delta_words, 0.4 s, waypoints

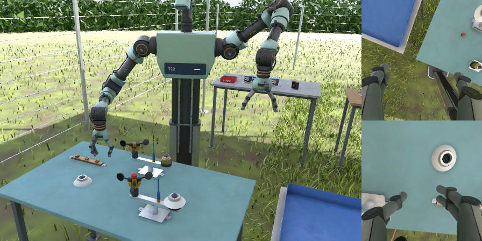R -408 741 1395, -1 100 3, -98 -2 19, 58, tips 0 -38 146, 12 37 147, -12 37 147. L 375 433 1294, 0 100 0, -100 0 5, 126, tips 0 75 145, 12 -74 147, -12 -74 147. Base. Camera 885, 1 36 93, 100 -2 0

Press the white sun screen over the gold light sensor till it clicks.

R left 105 down 70 near 52 tipnear 2 ccw 13 tipright 1 open 1t500500500i500500500m500500500 L left 1 tipaway 0 B500500500
